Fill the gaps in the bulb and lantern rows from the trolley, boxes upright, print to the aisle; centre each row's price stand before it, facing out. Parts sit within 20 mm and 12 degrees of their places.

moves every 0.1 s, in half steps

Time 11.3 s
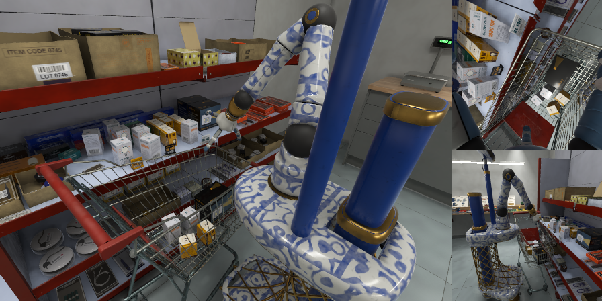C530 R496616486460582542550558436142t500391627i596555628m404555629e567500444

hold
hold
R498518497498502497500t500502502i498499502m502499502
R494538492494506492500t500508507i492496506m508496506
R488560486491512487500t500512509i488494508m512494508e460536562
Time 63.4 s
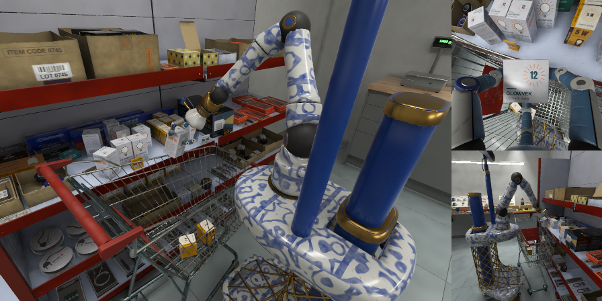C530 R456611474437577511570550550063t500456646i537521646m473516645e553505452

R429496576498534504500
R424512573498532504500m501499500
R423524568500530503500
R425530560500526503500
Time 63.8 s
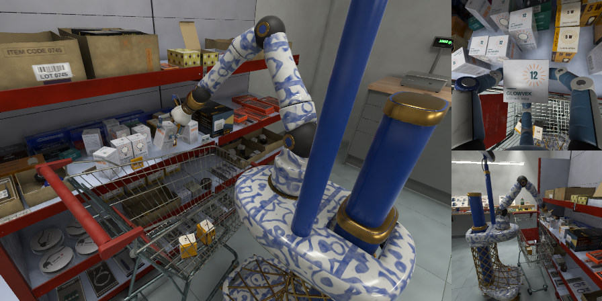C530 R440614490439576523579553531063t500456646i537521646m473516645e534509451

R439526542501520502500
R459520529501516502500
R479510515
R493506505502502499500t501513498m500498500
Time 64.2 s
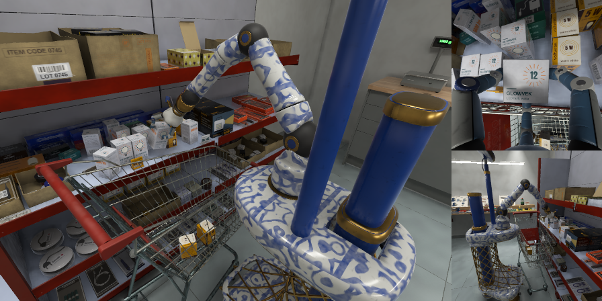C530 R432617496441576529581554524063t500456646i537521646m473516645e522514449

hold
hold
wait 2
R502500499
hold
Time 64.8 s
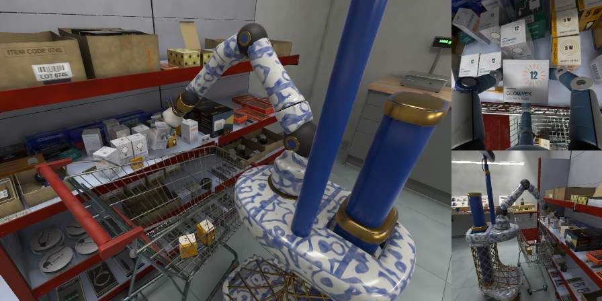C530 R433617496442576529581553524063t500456646i537521646m472515646e521514449

hold
R501500502
hold
R500500500
R495506503498498497500
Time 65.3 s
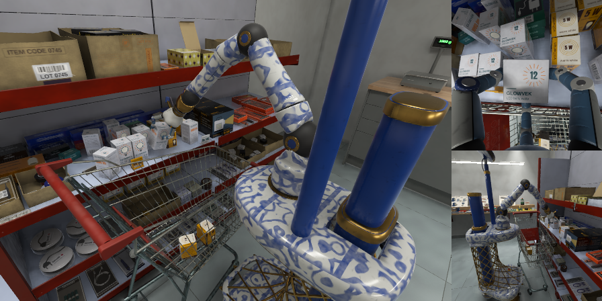C530 R433618496441576529581553524063t500456646i537521646m472515646e522515449

R484512511493496490500
R470516516491494484500
R464518518492492481500
R465522517494494485500
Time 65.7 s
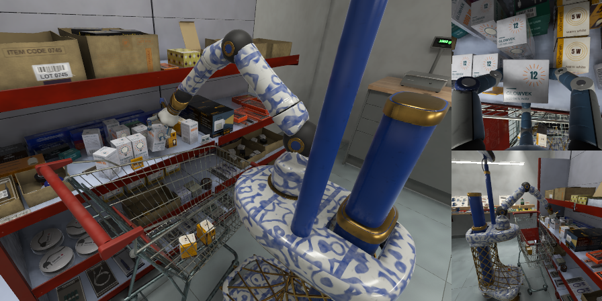C530 R428621499449583521585546525064t500456646i537521646m472515646e508520442

R468526513497498492500
R471526508500500497500
R479520505
R486512505t500506499i494493499m501500500
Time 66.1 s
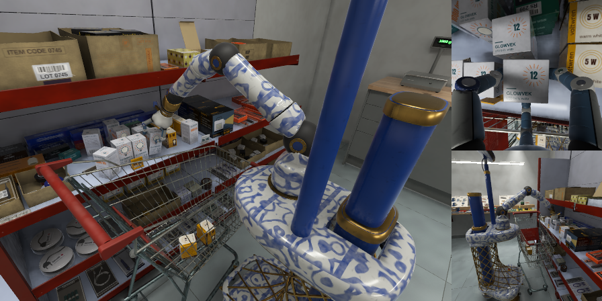C530 R421627501452586520587543525064t500456646i537521646m472515646e501528442

R494506502t500501500i499500500m501500500
Rt500499500i501500500m499501500
Rt500499500i501500500m498501500
Rt500498500i501500500m497501500
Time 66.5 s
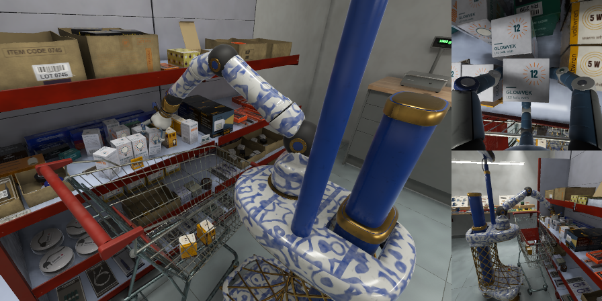C530 R421628501452585520587543525067t500453646i539523647m471516646e500529442

Rt500498500i502501500m497501500
Rt500491500i507504500m488507501
Rt500491500i508504500m486509501
Rt500494500i505503500
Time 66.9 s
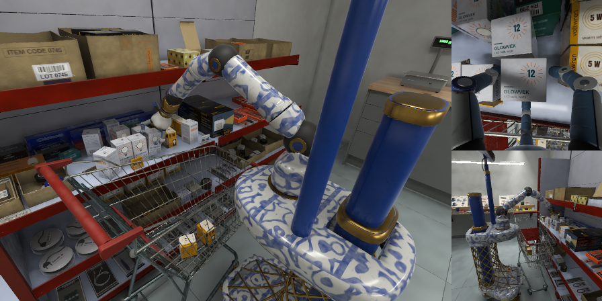C530 R421628501452585520587543525083t500446647i544526647m462521647e500529442

Ri501500500m493505500
hold
hold
R499484498
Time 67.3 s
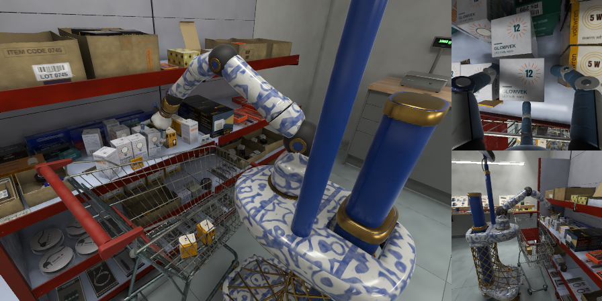C530 R421628501452585520587543525090t500445647i546526647m455526647e500529443

R497468495t500497500i502502500m497502500
R500460493
R509460496t500498500
R531470510504498499500t500501500
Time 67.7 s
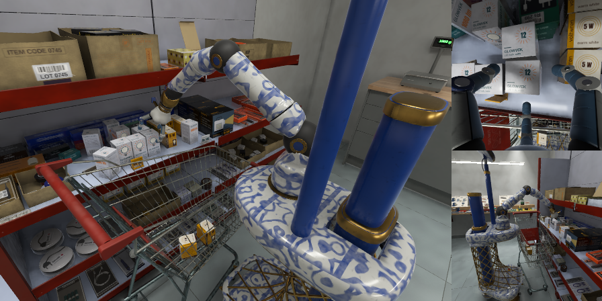C530 R421620500452585520587543525095t500442647i547528647m453527647e502525440

R555484523508496501500t500502500i501500500
R577490537511496502500
R593490545514496500500
R598488549514494500500t500501500
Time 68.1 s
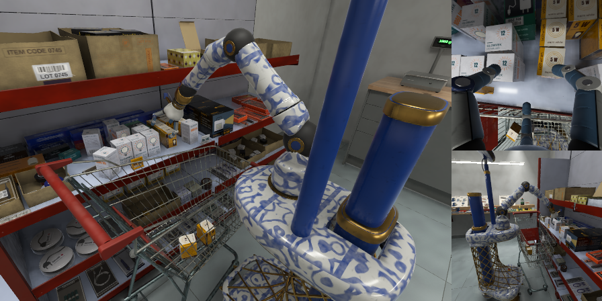C530 R437617508450583526585541532095t500444647i548528647m453527647e513517444

R596484547514494500500
R596480547515494497500
R597478544514494495500
R595478541512494496500
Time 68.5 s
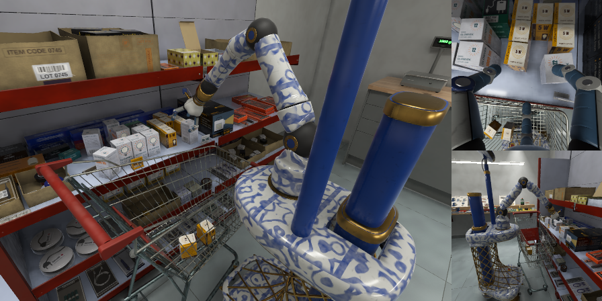C530 R458613518450580533584536540095t500444647i548527647m453527647e530510450

R587482537509494496500
R565490530508496497500
R541500520505498497500
R521502512
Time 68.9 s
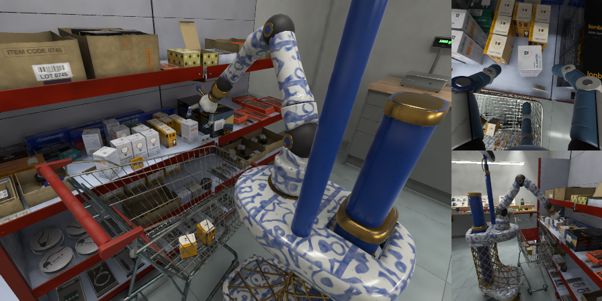C530 R473610524451579537584531545095t500444647i548528647m453527647e542508453

hold
R500500500500500500500
R500500500
hold
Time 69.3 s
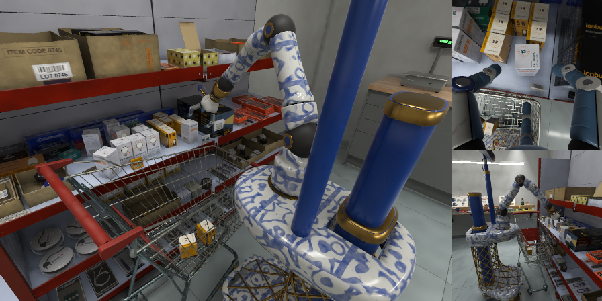C530 R474611525451579537584531545095t500444647i548528647m453527647e542508453

R497502502m501500500
R484520509t500504500i495497500m505497500
R472540519t500501500i499500500m501500500
R464552525m499500500
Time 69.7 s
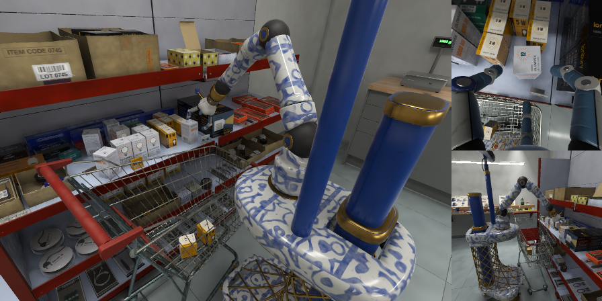C530 R469617528451579537584531545090t500446647i546526647m455526647e539511457

R463552524
R468546520501498502500
R472540519t500502500i498498500m503499500
R477532516t500508500i493496500m508496500
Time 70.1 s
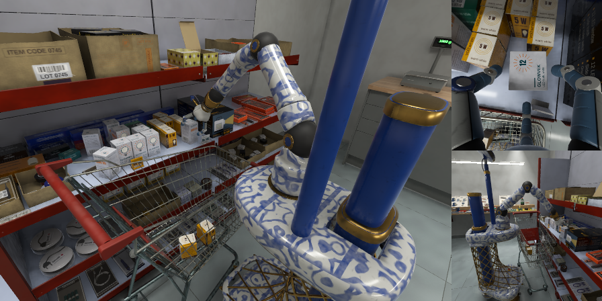C530 R463626532451579536583531546090t500447647i546526647m454526647e534521464

R482524510t500511500i490494500m511494500
R492512506t500512500i490494500m510494500
Rt500512500i490494500m510494500
Rt500501500i498499500m502499500
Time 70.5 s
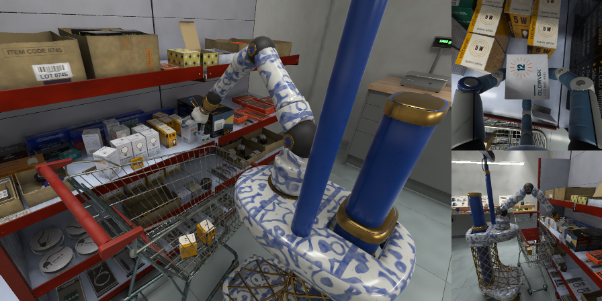C530 R461629533450579536583531546067t500458647i537523647m466520647e532524467

Rt500504499i492495498m506497498
Rt500508498i487490496m510494497
R500500500t500511497i485489495m512493496
Rt500515497i484488496m512493497
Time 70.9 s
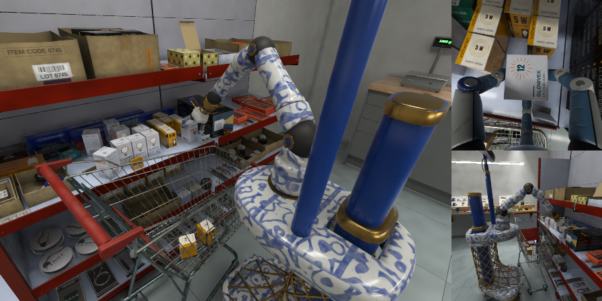C530 R461629533450579536583531546062t500458646i535522646m470517645e532524467

Ri485488496
hold
Ri485487495
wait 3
R505484489500504497500i486486495
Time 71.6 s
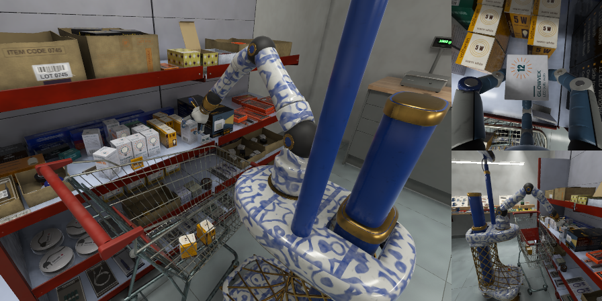C530 R461629533450579536583531546062t500459646i535522646m470517645e532524466

R509466474499506496500
R509458450500506493500i486485495m507496498
R511458432499506491500
R500458420498508494500i487484495m506497498
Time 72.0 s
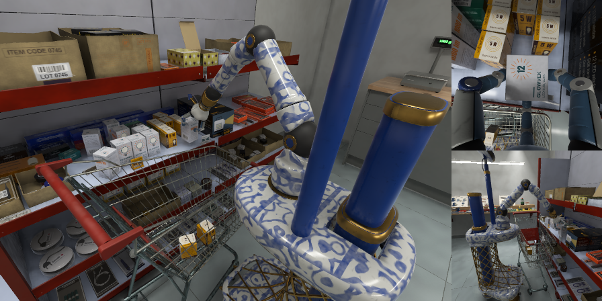C530 R463621524456581538586527542059t500459646i535522646m474516645e528514454

R488460416499508496500
R473464416500506500500
R459466421500506503500
R453470430501506504500
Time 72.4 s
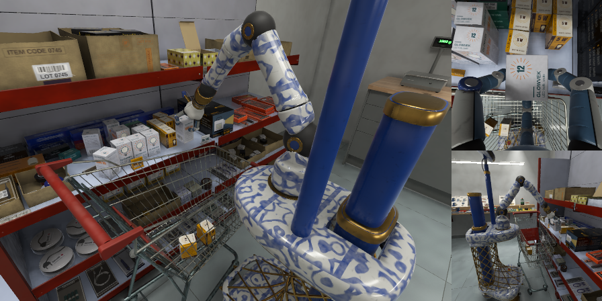C530 R458613506457581540588528538059t500459647i535521646m474516645e523506436

R452476438502504506500i487484495m505497499
R460486457502504506500
R470496477
R481500491501502502500
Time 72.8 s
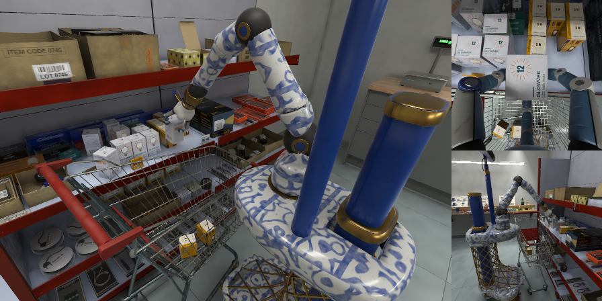C530 R449609497456579542588531535059t500459647i536521646m474516645e518505426

R495500496i487483495m504498499
hold
hold
R494522502495498493500m503498499
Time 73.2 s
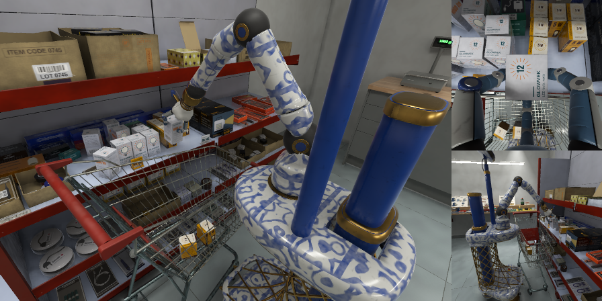C530 R448610496456579543588531535059t500459647i536520646m474516645e518506426

R488546504489498488500
R483554504489500488500
R488552504494500492500
R491546501m502498499
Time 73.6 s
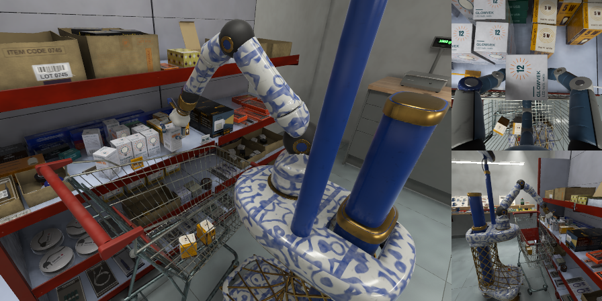C530 R446621497462585537590526534059t500459647i536520646m474516645e508513427

R491538501
R493530500
R496522501t500511498i489490497m501498500
R497512500498500501500t500504499i496496499m500499500
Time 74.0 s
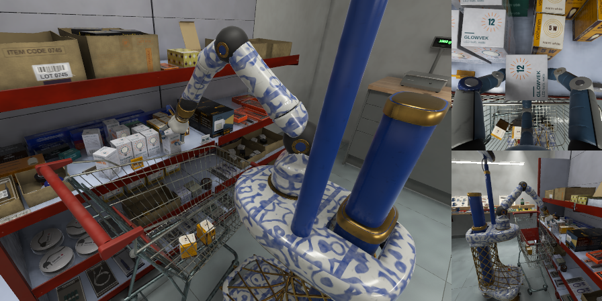C530 R444628497462585537590526534059t500459647i536521646m474516645e506517431

Rt500499500i501500500m500501500
R500502500t500499500m499501500
Rt500498500i502500500m498501500
R500500500t500498500i502500500m497501500
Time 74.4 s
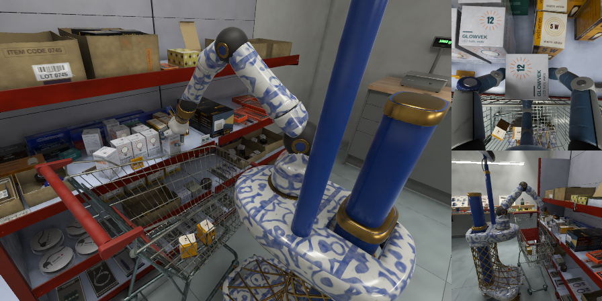C530 R444629497462585536590526534064t500457647i538522647m473516645e506517432

Rt500495500i505502500m493504501
Rt500491500i508504500m486508501
Rt500494500i506504500
Rt500498500i503502500m491505501
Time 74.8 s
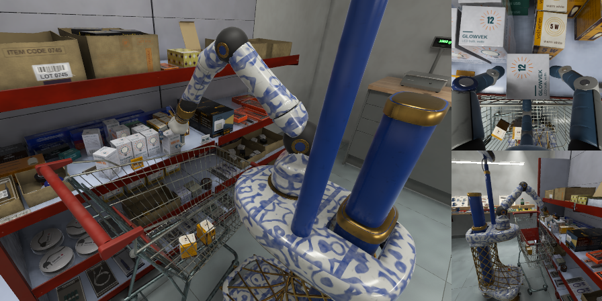C530 R444628497462585536590526534082t500449647i544525647m462523646e506517432

Ri499500500
Rm498501500
hold
Rm499500500
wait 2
R500484500
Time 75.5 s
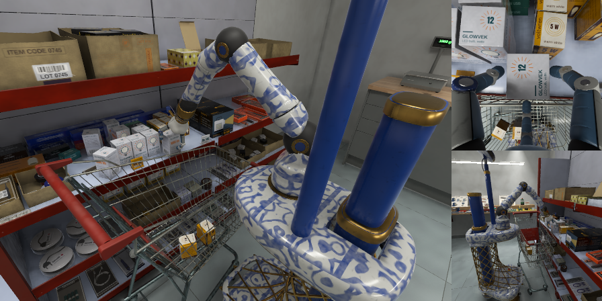C530 R444628497462585536590526534084t500450647i544525647m457525647e506517432

R503466500t500497500i502501500m497502500
R507452495499500498500t500492500i507504500m492505500
R515448487497502500500t500492500
R532464473490506500500
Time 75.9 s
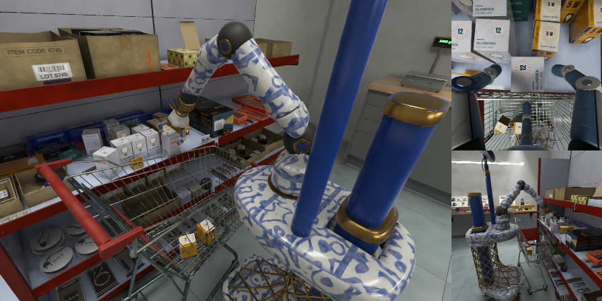C530 R445619496462585536591526533097t500443647i549528647m451528647e508513426

R552488459481512501500
R562520449474516501500
R566544444468516500500
R564560445468516500500
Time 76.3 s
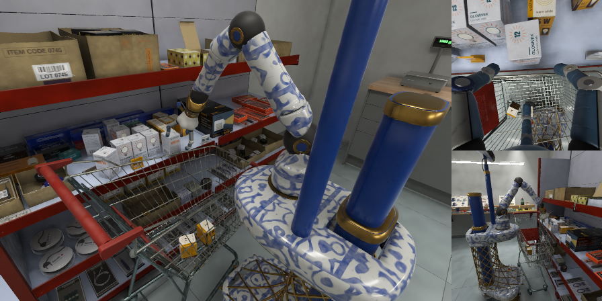C530 R458622485464590524593532518101t500442647i550529647m449530647e516507426

R560568446468516500500
R558576447469516497500
R553580451470516499500
R550582453472516498500
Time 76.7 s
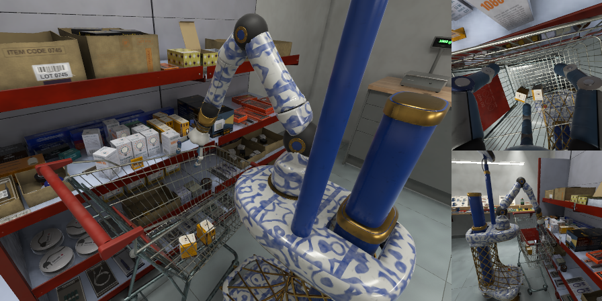C530 R470638473466594508594534499101t500442647i550529647m449530647e519509437

R549580456473514497500
R551584454476512497500
R551586454476512497500e500554573
R549584456479512498500e472560547
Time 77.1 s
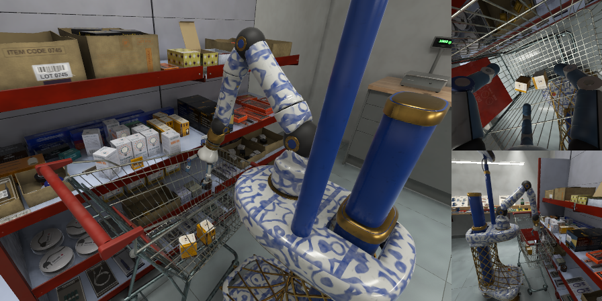C530 R481656462468595494594531483101t500441647i550529647m449530647e520519453

R547584455482512498500e455564529
R545584456485510496500
R545586456487508495500
R539586458489508495500
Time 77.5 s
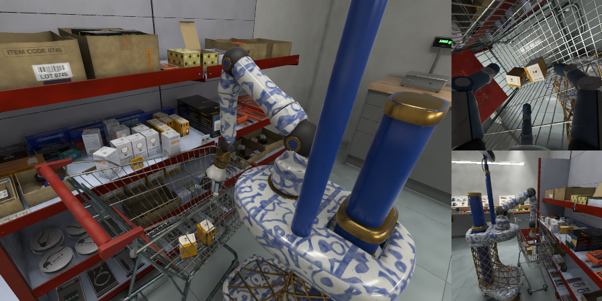C530 R490675452470594485593526472101t500441647i550529647m449530647e509535459

R531580464493506497500
R518566473496504498500
R505546482
R500524490
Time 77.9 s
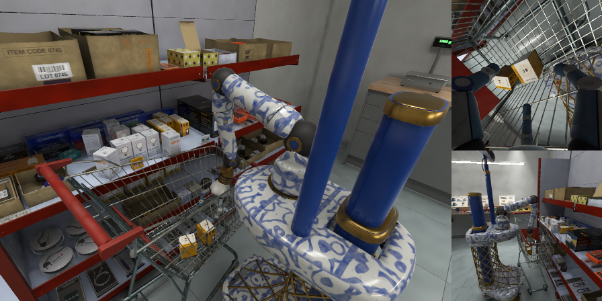C530 R495690446471594482592523468101t500441647i550529647m449530647e501551460

hold
hold
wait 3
R500498500
hold
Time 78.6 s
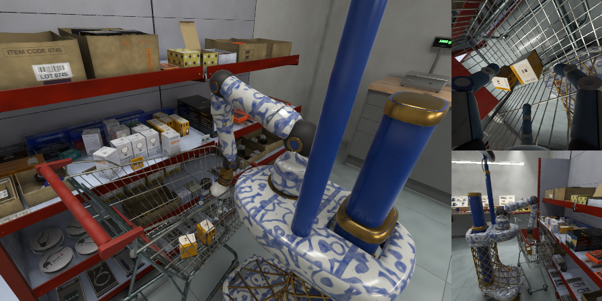C530 R494691445471594482592523468101t500441647i550529647m449530647e500551459

hold
hold
R494524492t500501500m501499500
R488550486
R486560483498498501500
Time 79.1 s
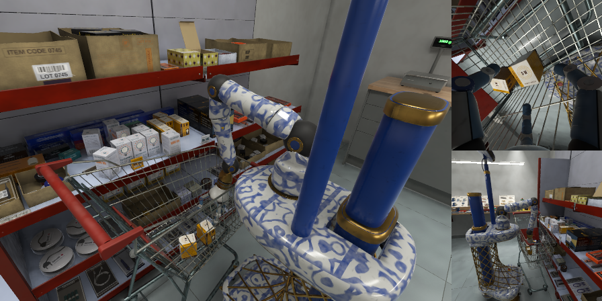C530 R493696444471594482592523468100t500442647i550529647m450529647e498557459

R487558482
R489552484
R488546486t500502500i498499500m503499500
R490538490t500508500i493496500m507496500
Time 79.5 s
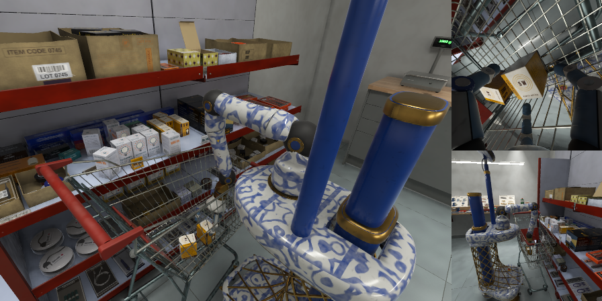C530 R490708441470594481592523469099t500443647i550529647m450529647e494569457

R493528493t500511500i490494500m511494500
R497514495i490494500m510494500
Rt500506500i490494500m510494500
R500500500t500499500i490494500
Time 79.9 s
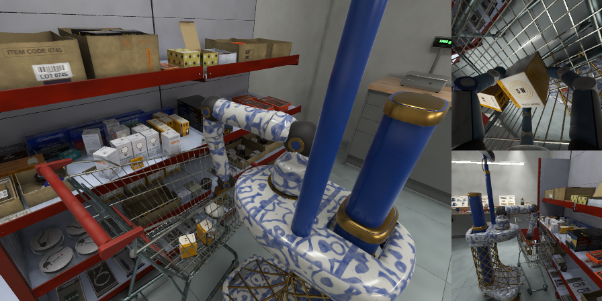C530 R489712439470594481592523469077t500452647i540523647m460523647e493573456

Ri490494500m499500500
Ri490494500
Rt500506499i497498499m505496499
Rt500511498i494496497m513492497
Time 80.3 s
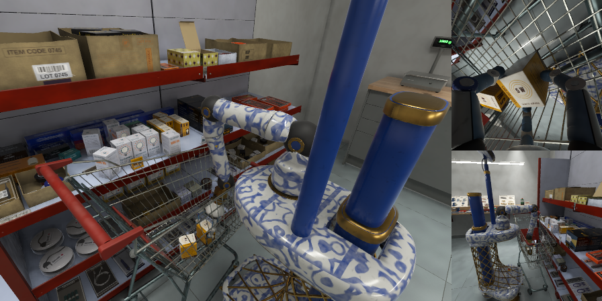C530 R489712439470594481592523469070t500451647i529517647m461523647e493573456

Rt500515498i490494496m518489496
Rt500513498i489494496
Rt500514498i488494496m516488496
hold
Rm516487496
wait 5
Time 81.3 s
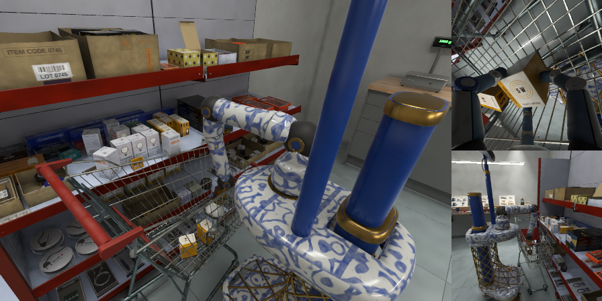C530 R489712439470594481592523469065t500454646i528516645m464523646e493573456

R501474504
R501446512503500500500
R502424523503500505500
R500410534503500505500
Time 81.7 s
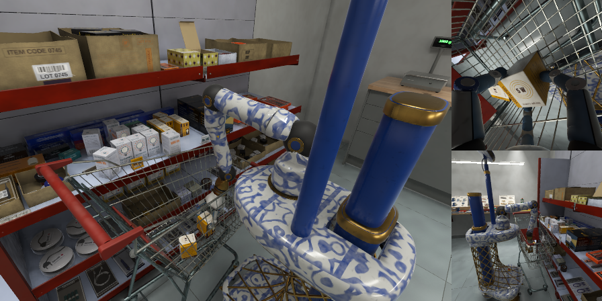C530 R489699443468593483592526469065t500454646i528516645m464523646e494563456

R498406546503500505500
R498406550502498506500
R498406553502498506500i488495497m515486496
R497408556503500505500e574410519
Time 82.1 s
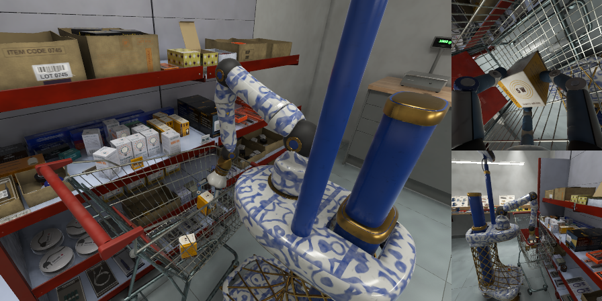C530 R489678454464592486591530471065t500454646i528516645m464523646e505542460

R495410555503500505500
R494410558502498506500
R492408559505498507500
R490410558505500507500
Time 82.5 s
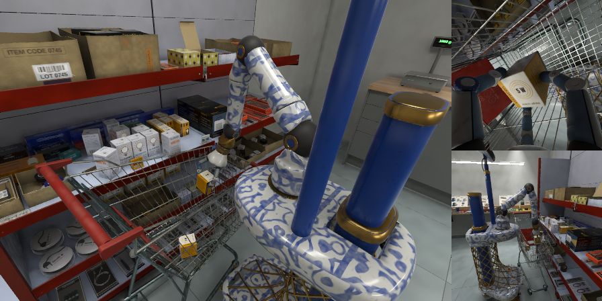C530 R487658467461591489589535473065t500454646i528516646m463522646e522524460

R487412558503500505500e531444461
R486414561502500503500
R484414560502498503500
R481418564505498504500
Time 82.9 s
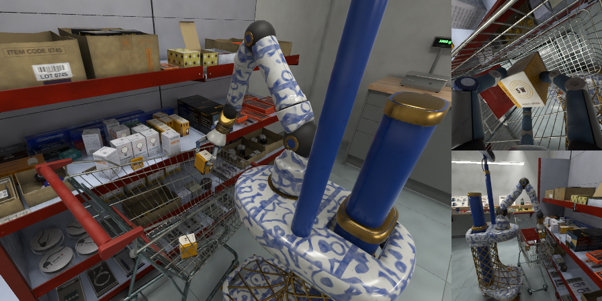C530 R484639480458590491588539474065t500454646i528516646m463522646e527512451

R478422567505500504500
R473424570505500504500
R470430572
R466434577505500504500
